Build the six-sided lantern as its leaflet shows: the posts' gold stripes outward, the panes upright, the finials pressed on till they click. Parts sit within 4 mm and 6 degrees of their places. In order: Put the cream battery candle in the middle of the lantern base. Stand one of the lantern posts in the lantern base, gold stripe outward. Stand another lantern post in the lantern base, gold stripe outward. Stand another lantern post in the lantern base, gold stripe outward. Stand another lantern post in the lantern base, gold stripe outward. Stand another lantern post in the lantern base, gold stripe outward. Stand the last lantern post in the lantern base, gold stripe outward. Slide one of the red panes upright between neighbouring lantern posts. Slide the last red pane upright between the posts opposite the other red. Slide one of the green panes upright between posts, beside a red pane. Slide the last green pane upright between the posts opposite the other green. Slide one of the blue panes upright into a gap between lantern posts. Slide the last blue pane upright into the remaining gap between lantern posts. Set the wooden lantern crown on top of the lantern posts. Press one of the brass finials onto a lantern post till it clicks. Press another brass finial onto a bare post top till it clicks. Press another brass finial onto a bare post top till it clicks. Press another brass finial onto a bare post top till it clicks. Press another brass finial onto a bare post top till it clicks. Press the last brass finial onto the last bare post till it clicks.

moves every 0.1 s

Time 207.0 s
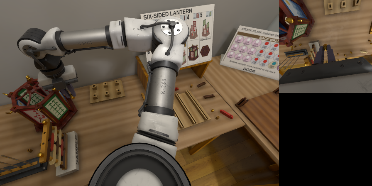C552 R427604330500600500593500536012e516544331 E500552

R437487490
R439490490
R442496490
R453506493
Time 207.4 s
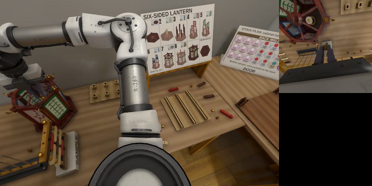C552 R401600326500600500593500536012e491543332 E500552

R466514495
R482517498
R494516500
R500510500
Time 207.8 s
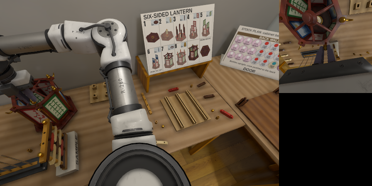C552 R391606325500600500593500536012e481546332 E500552

hold
hold
hold
R501501501501500499500
R501503501
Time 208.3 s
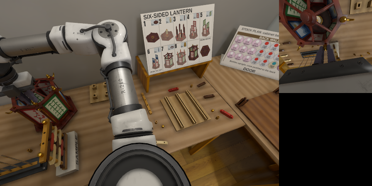C552 R392607325500600500593500536012e481546332 E500552

R500505500
R500506500
R500507500
R500508500
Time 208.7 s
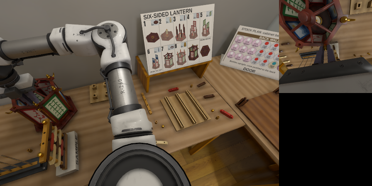C552 R392609325500600501593499536012e481547332 E500552

R500509500
R500509500
R500511500
R500514500
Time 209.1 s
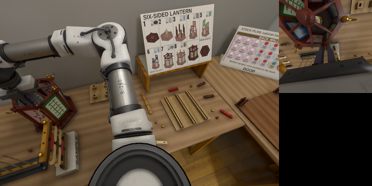C552 R391611325500600501593500536012e481548333 E500552

hold
hold
R501506501
R501502501
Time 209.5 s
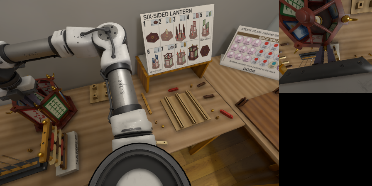C552 R391611325500600501593500536012e481548333 E500552

R500498501
R500495500500500499500
R500495500
hold
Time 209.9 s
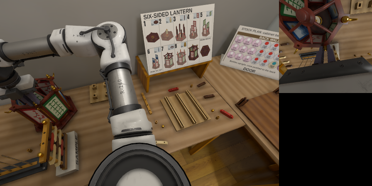C552 R391610325501600501593499536012e481548332 E500552

hold
hold
R500502500
R500505500
hold
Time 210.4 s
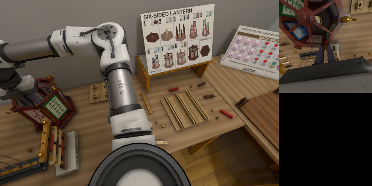C552 R391611325501600501593499536012e481548332 E500552

R500502500
hold
hold
R500502500500500500518
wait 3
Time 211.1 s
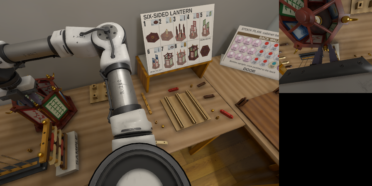C552 R391612325501600501593499536027e481548332 E500552

hold
hold
R500493500
R500482500
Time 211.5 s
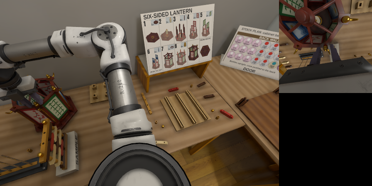C552 R391611325501600501593499536030e481548332 E500552

R511473503500502500500
R529469506501507499500
R547474510501511499500e545489503
R559483512501513499500e556503506
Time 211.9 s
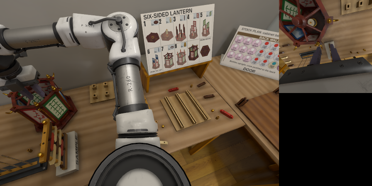C552 R402600327501600502596498528030e491542332 E500552

R564493513501514499500e562505503
R566497514502515499500e563499496
R566499513502515499500
R566500513502515499500
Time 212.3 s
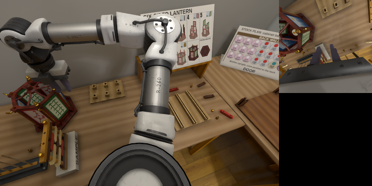C552 R429598333502600504600497507030e518543331 E500552

R566500513501515499500
R567500514501515499500
R567500514502515499500e558502471
R566500513502515499500e555504468
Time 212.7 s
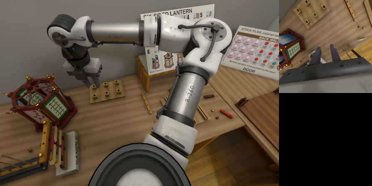C552 R457598338504600506599497486030e544542320 E500552

R566500513502515499500e552505464
R566500514502514499500e548505461
R565500514503514499500e544506459
R565500513503515500500
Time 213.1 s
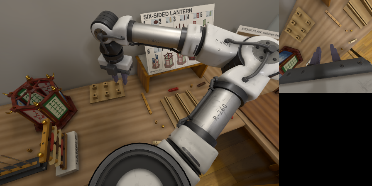C552 R485597343506599509594497465030e564544304 E500552

R564500513502515500500
R562500513502514500500
R556500512502512499500
R547500509502510499500
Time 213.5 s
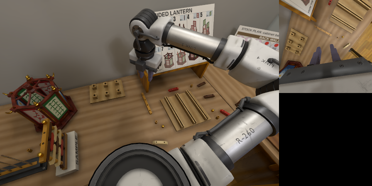C552 R511597348508599510585499447030e577547287 E500552

R535500507502508500500
R524500505501506500500
R514500503
R506500502501501499500
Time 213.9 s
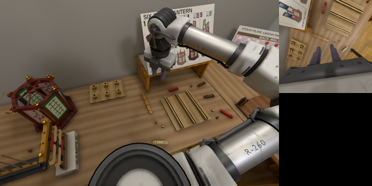C552 R522597350509599511580500439030e580548280 E500552

hold
R500500500
hold
B500501500
B499503500
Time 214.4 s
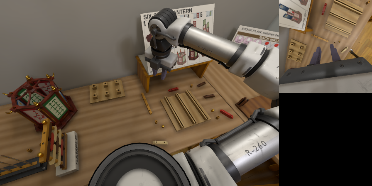C552 R523597350509599512579500439030e580548280 E500552

B498506500
B496509500
B495512500
B494516500
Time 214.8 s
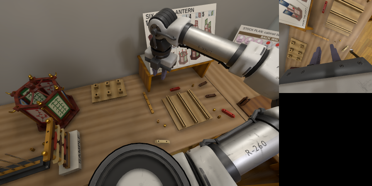C552 R523597350509599512579500439030e580548280 E500552

B493519500
B492521500
B491524500
B490527500
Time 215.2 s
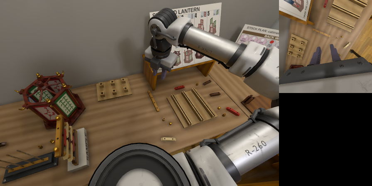C552 R522597350509599512579500439030e580548280 E500552

B489529500
B489531500
B488534500
B487536500
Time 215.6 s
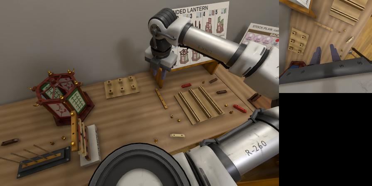C552 R522597350509599512579500439030e580548280 E500552

B485538501
B485540501
B485542500
B484543500
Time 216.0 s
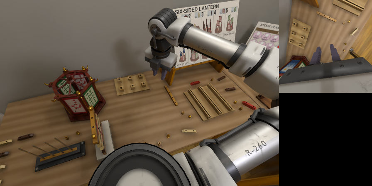C552 R523597350509599512579500439030e580548280 E500552

B483544500
B483545500
B483546500
B483546500
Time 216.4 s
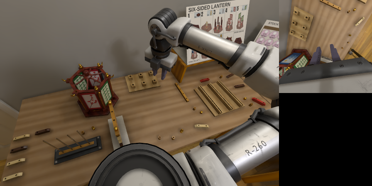C552 R523597350509599512579500439030e580548280 E500552

B483547500
B483547500
B483547500
B483546500
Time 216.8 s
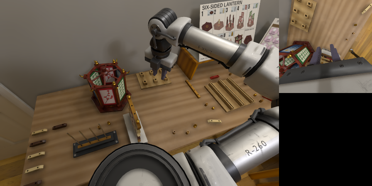C552 R523597350509599512579500439030e580548280 E500552

B483546500
B483545501
B483545501
B483544500
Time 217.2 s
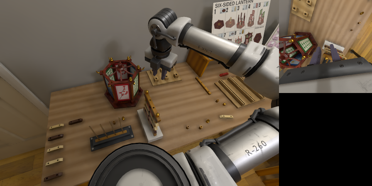C552 R523597350509599512579500439030e580548280 E500552

B484542500
B485540500
B486538500
B487537500
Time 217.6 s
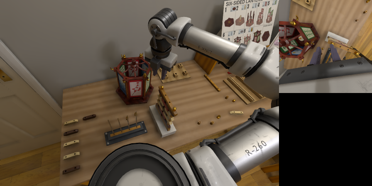C552 R523597350509599512579500439030e580548280 E500552

B487535500
B488532500
B489530500
B490527500
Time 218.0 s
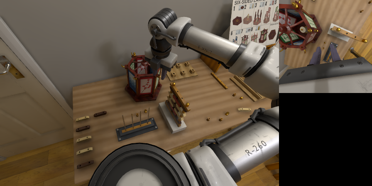C552 R523597350509599512579500439030e580548280 E500552

B491525500
B492522500
B493519500
B494516500
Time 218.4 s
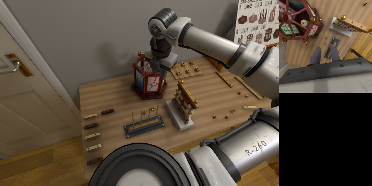C552 R523597350509599512579500439030e580548280 E500552

B495513500
B496510500
B497507500
hold
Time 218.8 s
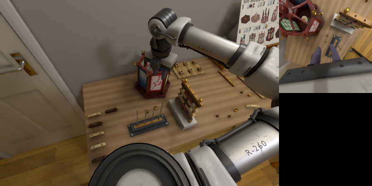C552 R523597350509599512579500439030e580548280 E500552

hold
hold
hold
hold
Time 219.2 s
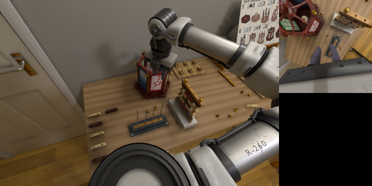C552 R523597350509599512579500439030e580548280 E500552

R500511500
R501524500
R503541500
R504553500
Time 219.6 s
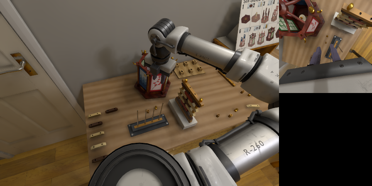C552 R523607351509599512579500439030e581552280 E500552

R503560500
R503562501
R503561500500500500500
R503558500
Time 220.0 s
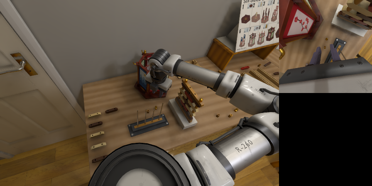C552 R525632351509599512579500439030e583564281 E500552

R503549500500501500500
R502539500e501524502
R501527500
R501518500
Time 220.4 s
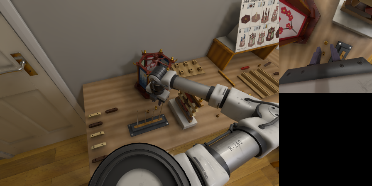C552 R526650351509599511579500439030e583574282 E500552

R501509500
R500503500
hold
hold
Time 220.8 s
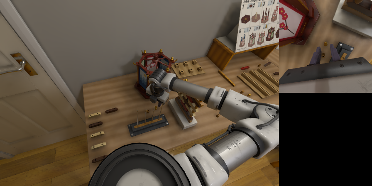C552 R526652351509599511579500439030e583575283 E500552

R500507500
R500514501
R500519501
R500519500500499500500
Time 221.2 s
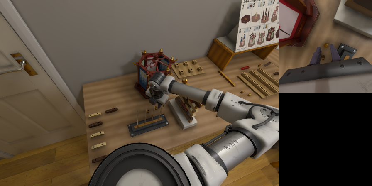C552 R526658351509599511579500439030e583578283 E500552

R500516499
R500511500
R500506500
hold
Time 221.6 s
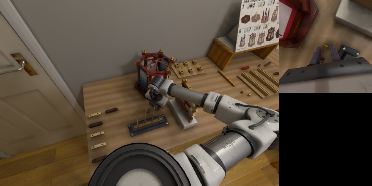C552 R526662351509599511579500439030e582580284 E500552

hold
hold
R500499500500500500470
hold
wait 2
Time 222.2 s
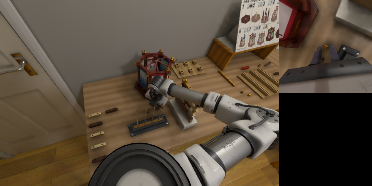C552 R526662351509599511579500439019e582580284 E500552

hold
hold
R500495500
R500485500
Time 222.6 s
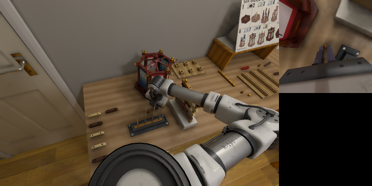C552 R526661351509599511579500439012e582580283 E500552

R500471500
R500457500
R500445501
R499439502
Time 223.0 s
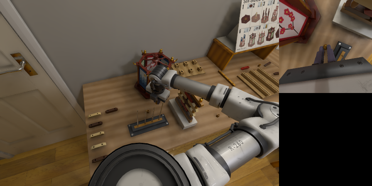C552 R526644351509599512579500439012e583570282 E500552

R498437505
R496437509500501500500
R493439515
R489443523
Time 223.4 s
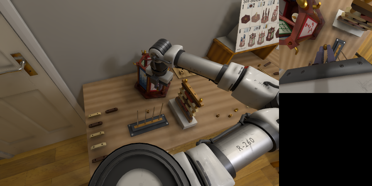C552 R524618355509599512579500439012e581557283 E500552

R485451532
R481461539500501500500
R480478538e476494535
R484497531500501500500
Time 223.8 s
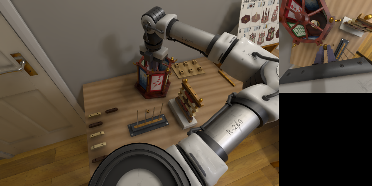C552 R517601369509599511578500438012e572549296 E500552

R490511521
R496515510
R499512502
hold
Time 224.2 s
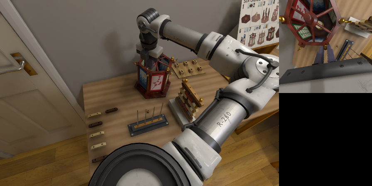C552 R514606375509599511578500438012e569552301 E500552

hold
hold
R500502500
R500503500500500501500
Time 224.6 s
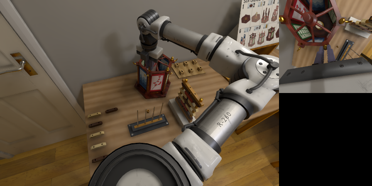C552 R514607375509599511578500438012e569552301 E500552

R500504500
R500505500
R500507500
R500509500
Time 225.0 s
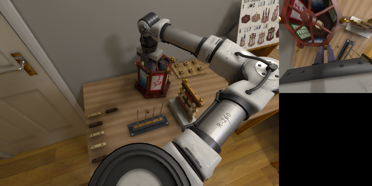C552 R514609375508599511578501438012e570553301 E500552

R500510500
R500510500
R500511500
R500513500
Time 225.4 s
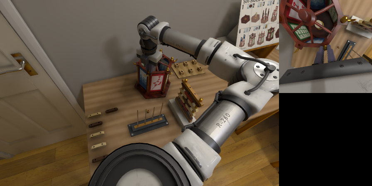C552 R514611375508599512578501438012e570555302 E500552

R500512500
R500510500
R500506500
R500501500
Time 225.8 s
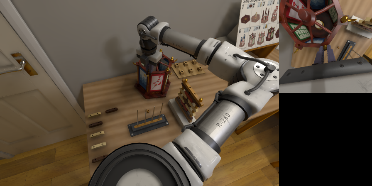C552 R514611375509599512578501438012e570555302 E500552

R501498500
R501495500
hold
R500496500
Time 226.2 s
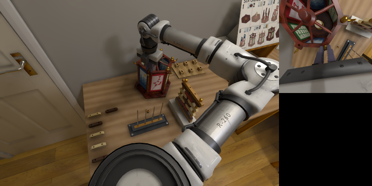C552 R514610375508599511578501438012e570554301 E500552

hold
hold
R499502500
R499505500
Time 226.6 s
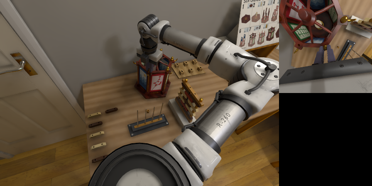C552 R514611375508599511578501438012e570554301 E500552

R500505500
hold
hold
R500501500500500500518
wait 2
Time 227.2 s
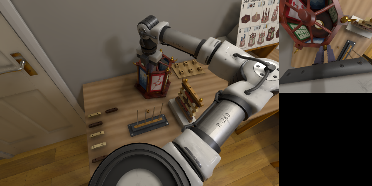C552 R514611375508599511578501438012e570554302 E500552

hold
hold
hold
R500494500
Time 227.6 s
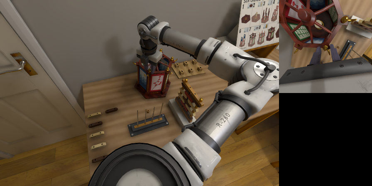C552 R514611375508599511578501438030e570554301 E500552

R500484500
R510475498
R527472494499500500500
R544477491498500501500
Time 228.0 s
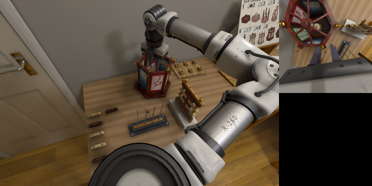C552 R521601373508599511578500438030e571550298 E500552

R555488489
R561498487498500501500
R562503487498500501500
R562505487499500501500e518512467
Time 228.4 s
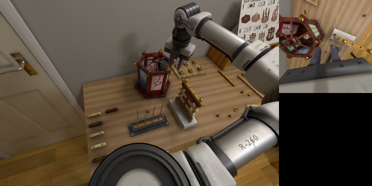C552 R547600368506599508578500438030e580551283 E500552

R562506487499500501500
R562506487498500501500
R562506487498500501500
R561506487
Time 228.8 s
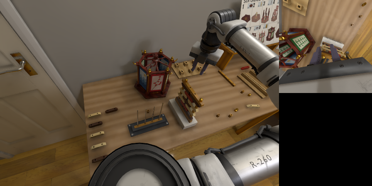C552 R573603362504600506578501438030e585556271 E500552

R562506487499500501500
R562506487
R562506486498500501500
R561506487
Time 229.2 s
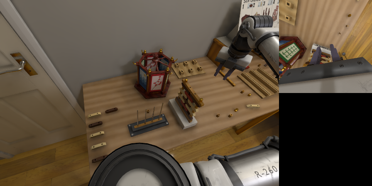C552 R599605356502600504578501438030e587558265 E500552

R562506487499499500500
R562507487499499500500
R561510487498500500500
R558518488498500500500
